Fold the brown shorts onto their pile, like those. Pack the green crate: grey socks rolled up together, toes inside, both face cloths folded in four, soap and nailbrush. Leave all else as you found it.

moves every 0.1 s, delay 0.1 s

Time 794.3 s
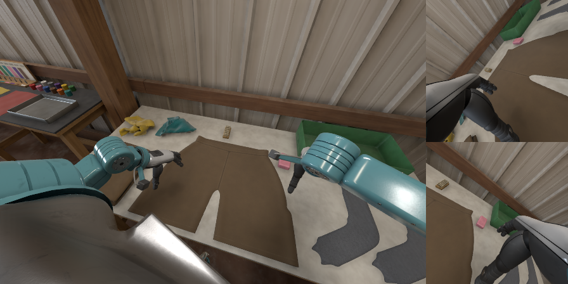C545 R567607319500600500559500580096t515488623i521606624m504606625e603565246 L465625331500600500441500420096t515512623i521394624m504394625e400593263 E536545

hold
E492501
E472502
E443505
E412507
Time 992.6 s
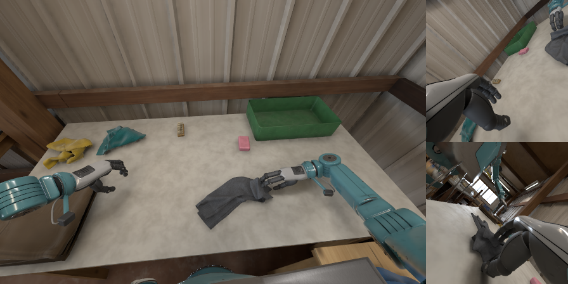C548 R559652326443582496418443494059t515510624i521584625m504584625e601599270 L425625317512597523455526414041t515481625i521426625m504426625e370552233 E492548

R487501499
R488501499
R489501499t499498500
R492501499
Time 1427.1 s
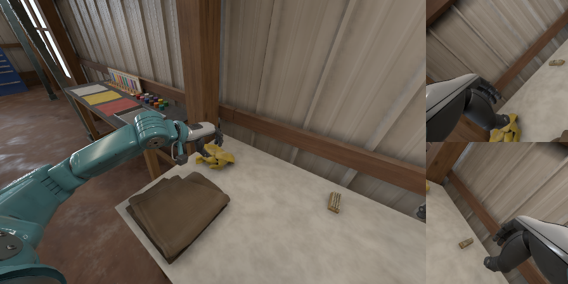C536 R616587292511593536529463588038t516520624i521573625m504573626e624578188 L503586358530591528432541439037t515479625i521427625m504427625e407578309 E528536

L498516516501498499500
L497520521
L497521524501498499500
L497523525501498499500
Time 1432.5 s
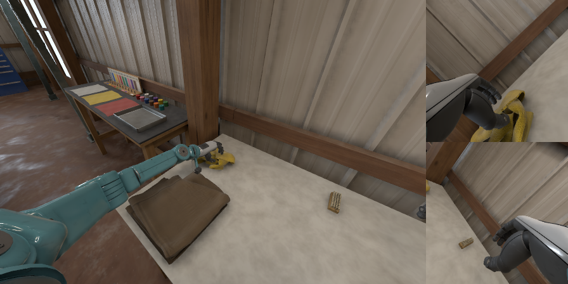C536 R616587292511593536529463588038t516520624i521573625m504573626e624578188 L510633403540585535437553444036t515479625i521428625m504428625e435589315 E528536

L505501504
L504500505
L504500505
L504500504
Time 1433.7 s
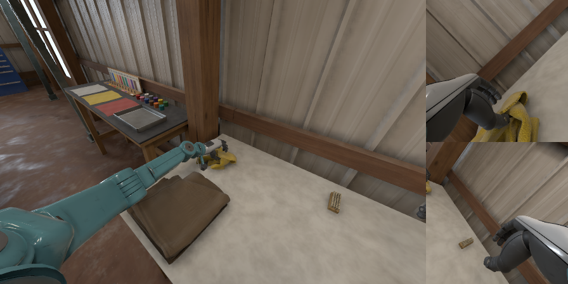C536 R616587292511593536529463588038t516520624i521573625m504573626e624578188 L515634407540585535437553444036t515479625i521428625m504428625e446589317 E528536

hold
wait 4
L500499501
L501498501
L503496502
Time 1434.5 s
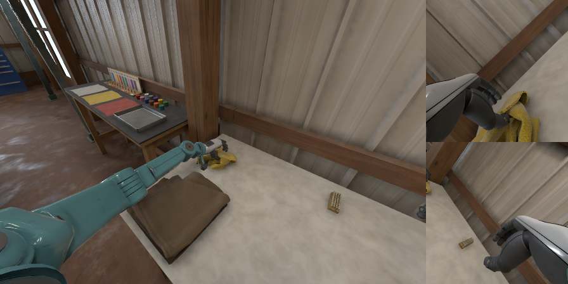C536 R616587292511593536529463588038t516520624i521573625m504573626e624578188 L515633407540585535437553444036t515479625i521428625m504428625e446589318 E528536

L504496503
L504497504500499500500
L505499505
L504500504
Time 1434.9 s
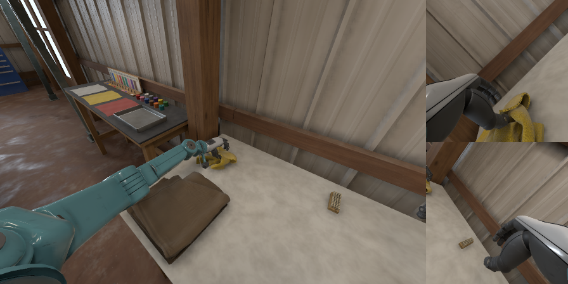C536 R616587292511593536529463588038t516520624i521573625m504573626e624578188 L517632409539585536437553443036t515479625i521428625m504428625e449588318 E528536

L503500503
hold
hold
hold
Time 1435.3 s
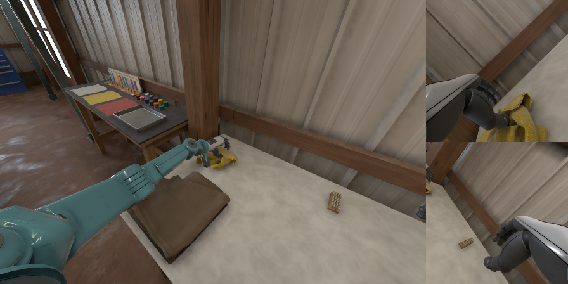C536 R616587292511593536529463588038t516520624i521573625m504573626e624578188 L517632410539585536437553443036t515479625i521428625m504428625e451587319 E528536

L499500499t500498500i500503500m500502500
L499501499t500496500m500501500
L498502499t500498500m500502500
L498502499t500495500i500505500m500505500
L498501498t500495500i500505500
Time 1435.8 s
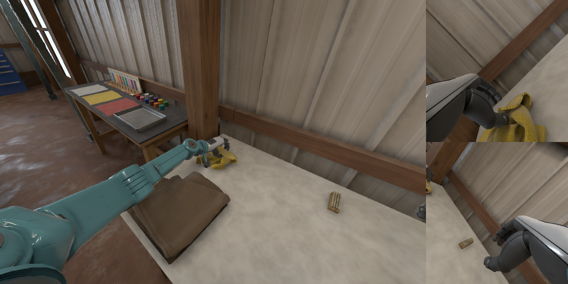C536 R616587292511593536529463588038t516520624i521573625m504573626e624578188 L517633409539585536437553443031t515476625i521431625m504430625e450588318 E528536

L499501498t500495500i500505500m500505500
L499501499t500496500i500504500m500505500
L499501499t500496499i500503499m500501500
L499501498t500499500i500502500m500501500
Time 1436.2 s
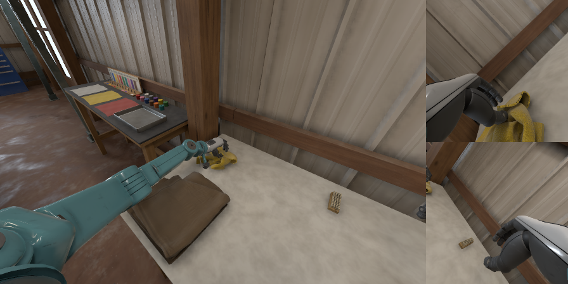C536 R616587292511593536529463588038t516520624i521573625m504573626e624578188 L516633409539585536437553443018t515470625i521437625m504436625e449588318 E528536

L498502498t500496500i500504500m500505500
Lm500505500
L498501499t500496500i500505500m500505500
L498501499t500495500i500505500m500505500
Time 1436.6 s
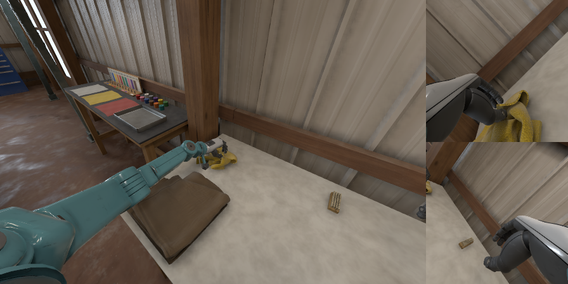C536 R616587292511593536529463588038t516520624i521573625m504573626e624578188 L516634408539585536437553443011t515466624i521441625m504441625e448589318 E528536

L498502498i500505500m500505500
L499501499t500495500i500505500m500505500
Lt500495500i500505500m500505500
Lt500494500i500506499m500505500
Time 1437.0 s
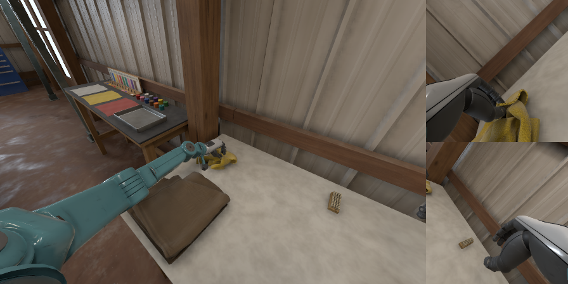C536 R616587292511593536529463588038t516520624i521573625m504573626e624578188 L515634408539585536437553443002t515463625i522445626m504446626e447589317 E528536

Lt500492499i500507498m500506499
Lt500495499i499504499m500502499
Lt501490497i499507498m501503498
Lt501486495i498510496m501505497
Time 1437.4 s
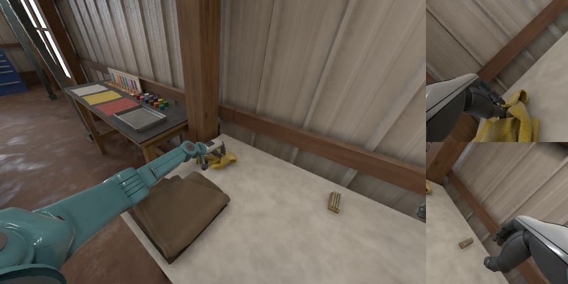C536 R616587292511593536529463588038t516520624i521573625m504573626e624578188 L515634408539585536437553443000t515463626i522447626m504448626e447589317 E528536

Lt502484494i499511496
hold
hold
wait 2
L500496500
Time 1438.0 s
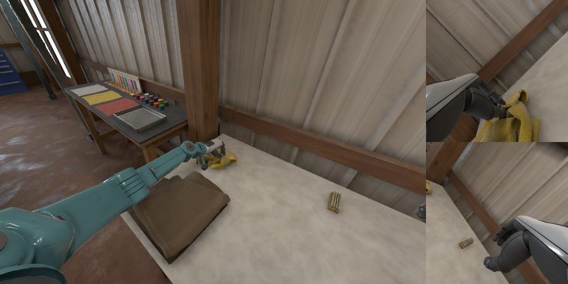C536 R616587292511593536529463588038t516520624i521573625m504573626e624578188 L515634408539585536437553443000t515463625i523448626m504448626e447589317 E528536

L500491500499500501500e491492505
L500483500e484485508
L499476499499499501500e480481509
L499470498e478477510
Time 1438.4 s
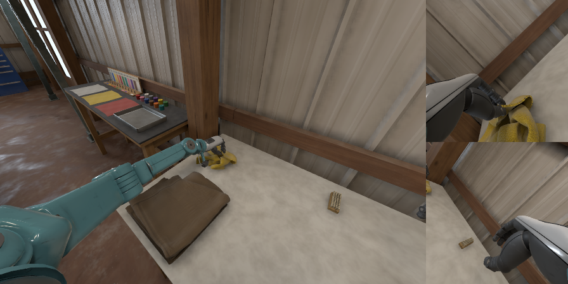C536 R616587292511593536529463588038t516520624i521573625m504573626e624578188 L515628408538586535437552442000t515463625i523449626m504448626e441584320 E528536

L500465498499499501500e480476509
L500464498
L500463498498499500500
L499464498499498500500
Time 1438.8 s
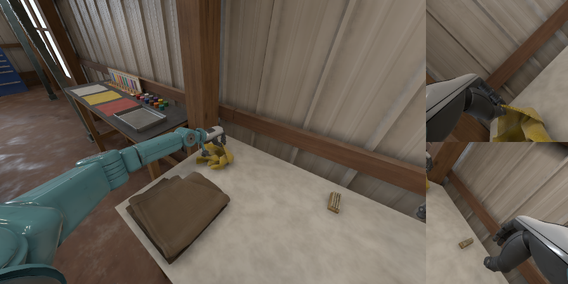C536 R616587292511593536529463588038t516520624i521573625m504573626e624578188 L515613407536586535437550441000t515463625i523449626m504448626e434576323 E528536

L500463498
L500464498500498500500
L500463498
L499463498500498499500
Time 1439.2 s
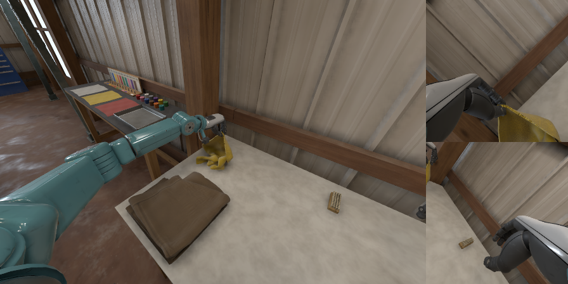C536 R616587292511593536529463588038t516520624i521573625m504573626e624578188 L514598406535586536439550439000t515463625i523449626m504448626e431571324 E528536

L500464498
L500464498501498499500
L500464498
L500464497501498499500
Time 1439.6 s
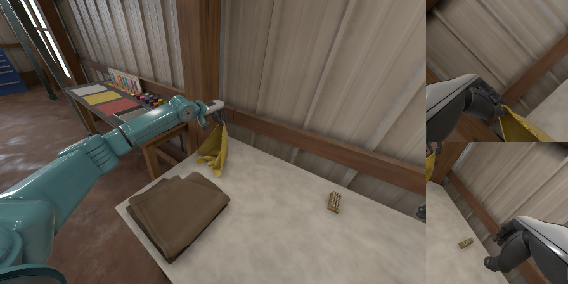C536 R616587292511593536529463588038t516520624i521573625m504573626e624578188 L514583405536586537441552438000t515463625i523449626m504448626e429567325 E528536

L501464496501498499500
L502464496501497499500
L504465494501497500500e501485504
L506465492501497499500
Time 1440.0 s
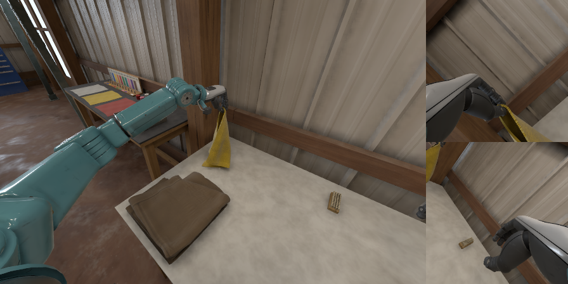C536 R616587292511593536529463588038t516520624i521573625m504573626e624578188 L515568403535585540444553437000t515463625i523449626m504448626e430562327 E528536

L506465491501496499500
L508466490501496499500
L509466489502496499500
L509467488502496499500
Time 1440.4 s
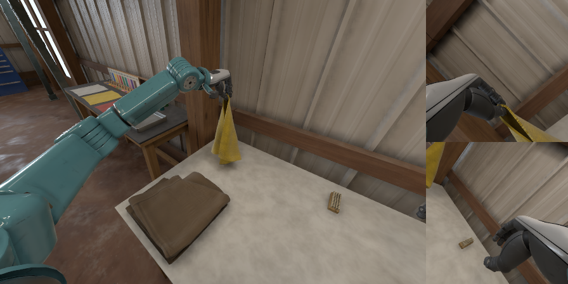C536 R616587292511593536529463588038t516520624i521573625m504573626e624578188 L518553399534583544448555435000t515463625i523449626m504448626e432557328 E528536

L509468487502495499500
L512470484502494499500
L515474481502493499500
L520481477502493499500
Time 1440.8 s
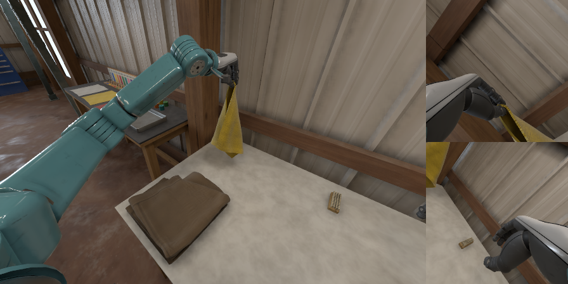C536 R616587292512593535529463588038t516520624i521573625m504573626e624578188 L523541393531582549455558432000t515462625i523449626m504448626e438553330 E528536

L522488474502492500500
L523494472502491501500t502484495
L524497471502490501500e527494502
L525498471502490501500e529493501
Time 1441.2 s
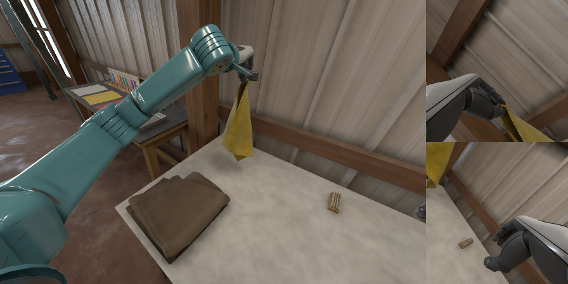C536 R616587292511593535529463588038t516520624i521573625m504573626e624578188 L532537382525580555464560429000t514462625i523449626m504448626e448551331 E528536

L524498472502491501500
L524499472502491501500
L524500472502491501500
L525500471502491501500
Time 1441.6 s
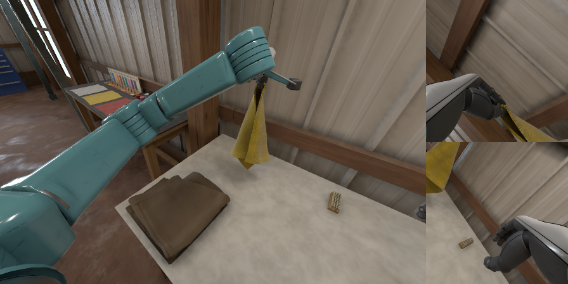C536 R616587292512593535529463588038t516520624i521573625m504573626e624578188 L542536370516578560473562426000t514462625i523449626m504448626e463548330 E528536

L524499472502491500500
L522499474502491500500
L518500478501492501500e530490490
L513499485501495501500
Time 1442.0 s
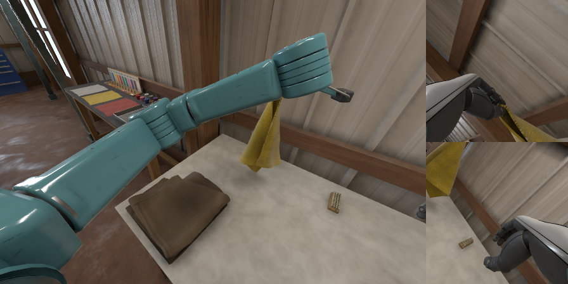C536 R616587292512593535529463588038t516520624i521573625m504573626e624578188 L551536360508577563482564425000t514462625i523449626m504448626e477545327 E528536

L508500491
L504500496500499500500
L501500499
hold
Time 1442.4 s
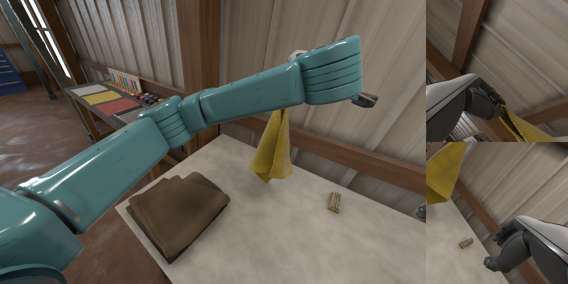C536 R616587292511593536529463588038t516520624i521573625m504573626e624578188 L553536357506577564484564425000t514462625i523449626m504448626e481544325 E528536

hold
hold
E497501
E479502
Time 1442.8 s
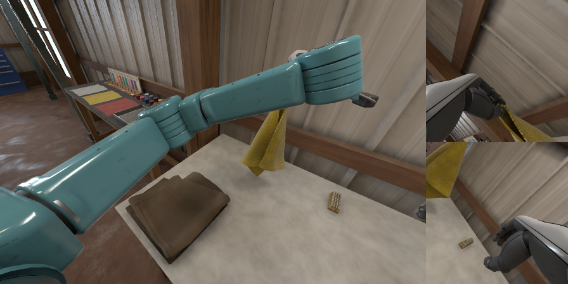C536 R616587292511593536528463588038t516520624i521573625m504573626e624578188 L552536357506577564484564425000t514462625i523449626m504448626e480544325 E528536

E449504
E419505
E402506
E406506
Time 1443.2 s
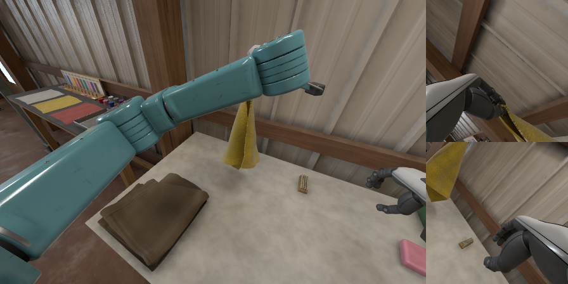C537 R593587321501593537503463593038t516520624i521573625m504573626e630578223 L514536366488577563505564423000t514462625i523449626m504448626e454544315 E512537

E432505
hold
hold
hold
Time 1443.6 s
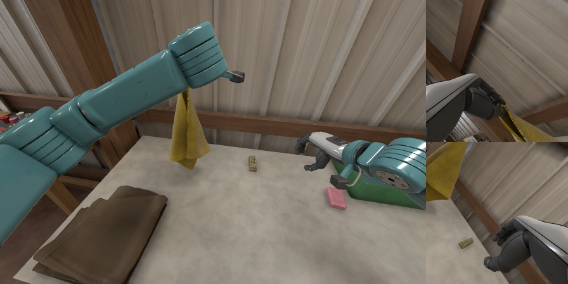C538 R570586339492593537481463591038t516520624i521573625m504573626e628577253 L482535365474577559523564427000t514462625i523449626m504448626e436544301 E498538

hold
hold
hold
hold
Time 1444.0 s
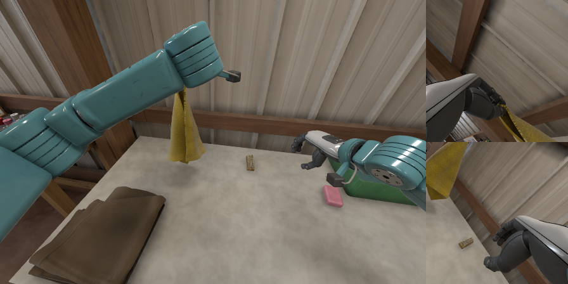C538 R569586340492593537481463591038t516520624i521573625m504573626e628577253 L482535365474577559523564427000t514462625i523449626m504448626e435544301 E498538

hold
hold
hold
hold
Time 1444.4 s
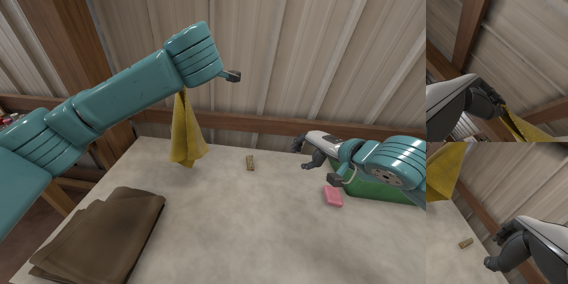C538 R569586340492593537481463591038t516520624i521573625m504573626e628577253 L482535365474577559523564427000t514462625i523449626m504448626e435544301 E498538

hold
hold
hold
hold
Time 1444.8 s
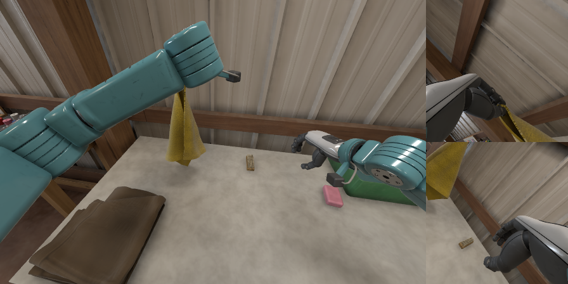C538 R569586340492593537481463591038t516520624i521573625m504573626e628577253 L482535365474577559523564427000t514462625i523449626m504448626e435544301 E498538

hold
hold
hold
hold
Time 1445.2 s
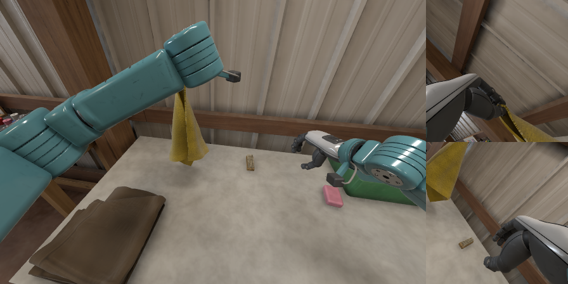C538 R569586340492593537481463591038t516520624i521573625m504573626e628577253 L482535365474577559523564427000t514462625i523449626m504448626e435544301 E498538

hold
hold
B500499500
B498492500
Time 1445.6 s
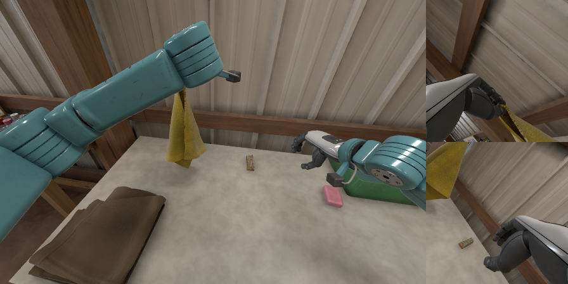C538 R569586340492593536481463591038t516520624i521573625m504573626e628577253 L482535365474577559523564427000t514462625i523449626m504448626e435544301 E498538

B494480501
B491466502
B488455503
B486447503
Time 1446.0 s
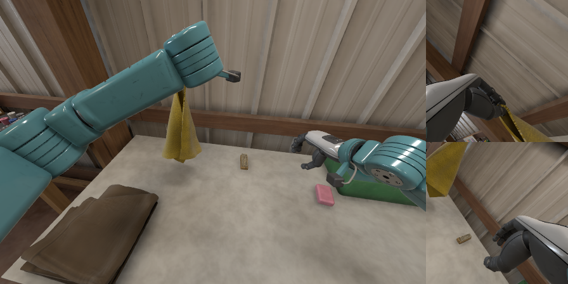C538 R569586340492593536481463591038t516520624i521573625m504573626e628577253 L482535365474577559523564427000t514462625i523449626m504448626e435544301 E498538

B485443503
B484441503
B484443503
B486448503
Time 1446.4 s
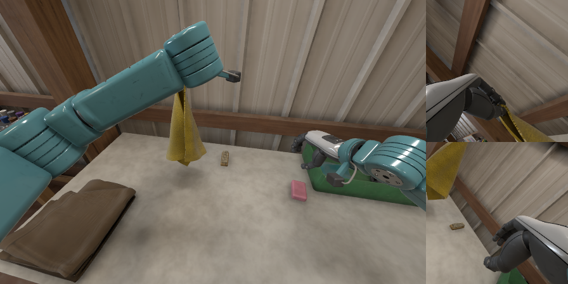C538 R569586340492593537481463591038t516520624i521573625m504573626e627577253 L482535365473577559523564427000t514462625i523449626m504448626e435544301 E498538

B489456502
B491466502
B494478501
hold
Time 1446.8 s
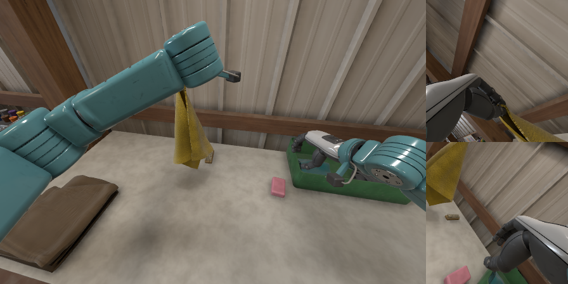C538 R569587340492593537481463591038t516520624i521573625m504573626e627577254 L482535365473577559523564427000t514462625i523449626m504448626e434544301 E498538

hold
hold
hold
hold
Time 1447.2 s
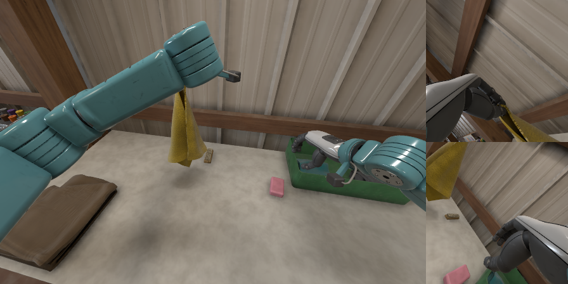C538 R569586340492593536481463591038t516520624i521573625m504573626e628577253 L482535365474577558523564427000t514462625i523449626m504448626e435543301 E498538

hold
hold
hold
hold
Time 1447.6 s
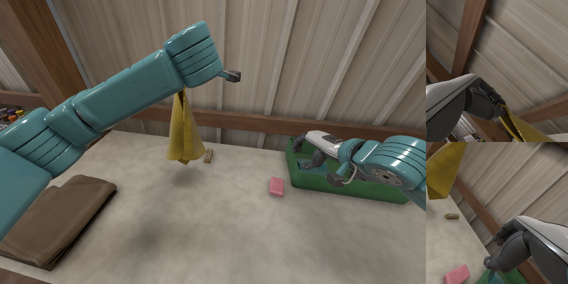C538 R569586340492593536481463591038t516520624i521573625m504573626e628577253 L482535365474577559523564427000t514462625i523449626m504448626e435544301 E498538

hold
hold
hold
hold
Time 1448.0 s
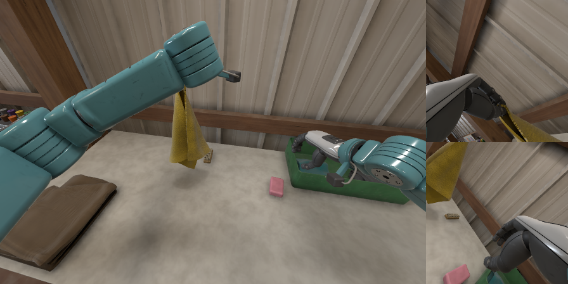C538 R569586340492593536481463591038t516520624i521573625m504573626e628577253 L482535365474577559523564427000t514462625i523449626m504448626e435544301 E498538

hold
hold
hold
hold
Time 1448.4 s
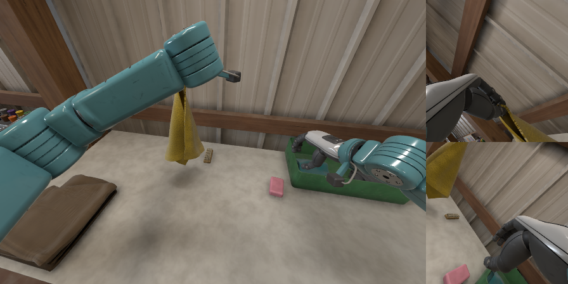C538 R569586340492593536481463591038t516520624i521573625m504573626e628577253 L482535365474577559523564427000t514462625i523449626m504448626e435544301 E498538

hold
hold
hold
hold
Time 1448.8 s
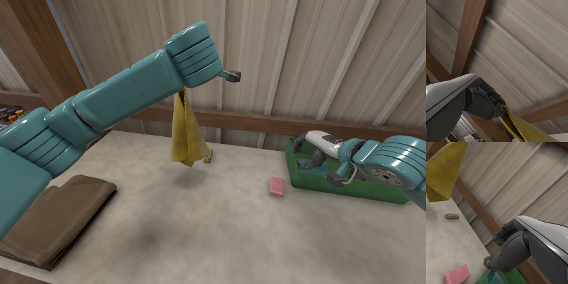C538 R569586340492593537481463591038t516520624i521573625m504573626e628577253 L482535365474577559523564427000t514462625i523449626m504448626e435544301 E498538

hold
hold
hold
hold
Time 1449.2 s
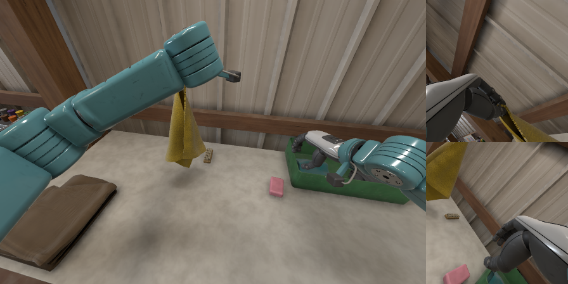C538 R569586340492593536481463591038t516520624i521573625m504573626e628577253 L482535365474577559523564427000t514462625i523449626m504448626e435544301 E498538

hold
hold
hold
hold
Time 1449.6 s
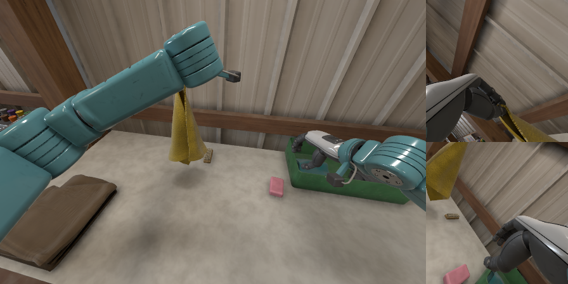C538 R569586340492593537481463591038t516520624i521573625m504573626e628577253 L482535365474577559523564427000t514462625i523449626m504448626e435544301 E498538

hold
hold
hold
hold
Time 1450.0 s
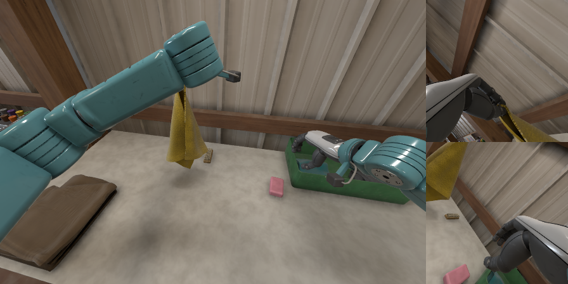C538 R569586340492593537481463591038t516520624i521573625m504573626e628577253 L482535365474577559523564427000t514462625i523449626m504448626e435544301 E498538

hold
hold
hold
hold
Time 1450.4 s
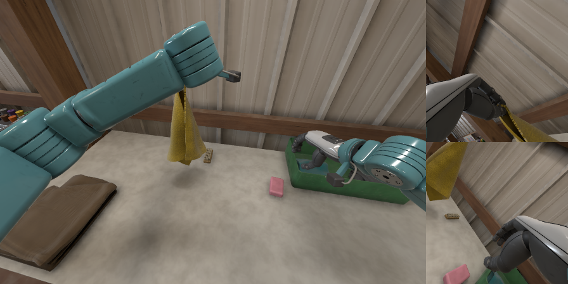C538 R569586340492593536481463591038t516520624i521573625m504573626e628577253 L482535365474577559523564427000t514462625i523449626m504448626e435544301 E498538

hold
hold
hold
hold
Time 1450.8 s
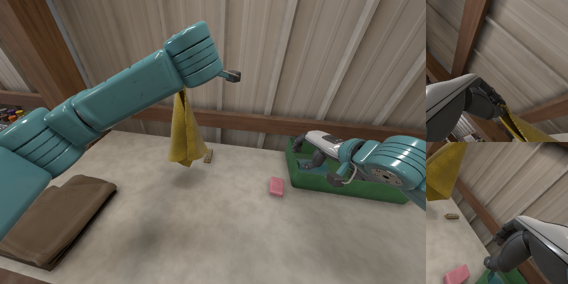C538 R569586340492593537481463591038t516520624i521573625m504573626e628577253 L482535365474577559523564427000t514462625i523449626m504448626e435544301 E498538

hold
hold
hold
hold
